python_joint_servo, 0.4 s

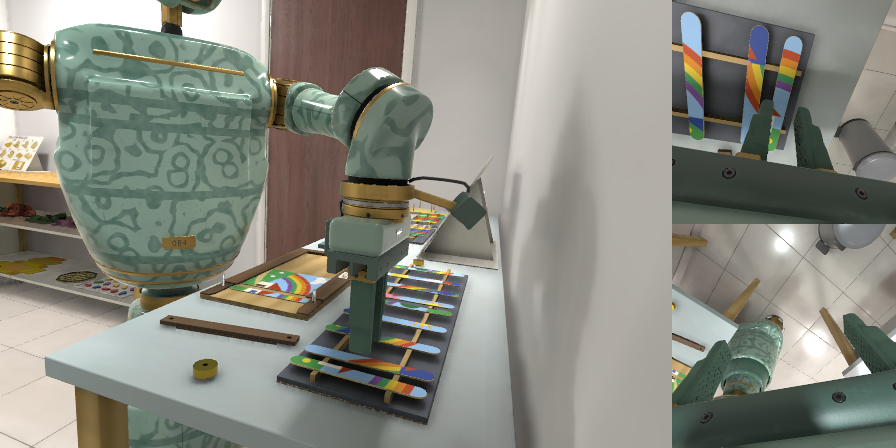R joints 124 52 -93 81 -130 138 158, 529 -355 324, 0 0 -100, 0 -100 0, 110. L joints 89 10 -81 48 111 -106 -71, 635 111 68, 0 -1 -100, 61 -79 0, 22. Torso joints 273. Base. Camera 946 -106 240, -86 48 -16, 48 87 5
right.servo_j([2.169, 0.910, -1.622, 1.421, -2.272, 2.413, 2.761])
right.gripper.move(0.110)
left.servo_j([1.553, 0.167, -1.420, 0.837, 1.941, -1.849, -1.241])
left.gripper.move(0.022)
torso.move(0.273)
base.move(0.000, 0.000, 0.000)

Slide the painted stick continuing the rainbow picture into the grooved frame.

left.servo_j([1.532, 0.176, -1.426, 0.866, 1.917, -1.826, -1.229])
